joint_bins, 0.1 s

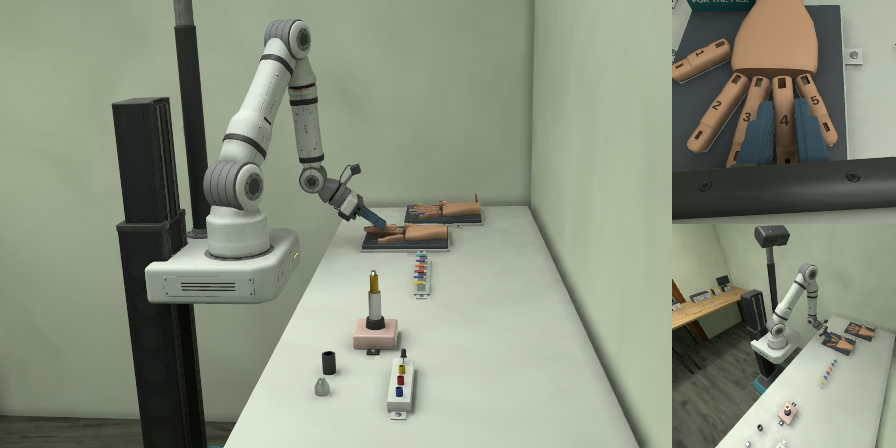R joints -66 32 142 62 -50 -7, 369 320 66, 79 11 -60, 14 -99 -1, 15. Torso joints 494. Base. Camera 561 -1678 581, -15 96 -25, 99 14 -4

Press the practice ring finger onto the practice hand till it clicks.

130 129 127 126 128 129 0 128 128 128 128
